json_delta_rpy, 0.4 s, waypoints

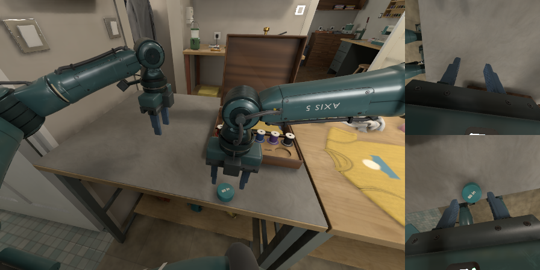R 359 3 62, 0 1 -100, 0 -100 -1, 59. L 485 229 115, 0 1 -100, 100 -1 0, 49. Base. Head 12 38. Camera 114 18 395, 77 16 -61, 21 -98 0

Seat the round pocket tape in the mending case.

{"right": {"position": {"x": 0.4, "y": 2.5, "z": -23.2}, "rotation": {"roll": 0.1, "pitch": -0.1, "yaw": 0.0}}, "left": {"position": {"x": 0.0, "y": -0.1, "z": 0.0}}, "base": {"forward": 0.0, "left": -0.1, "turn_left": 0.0}}
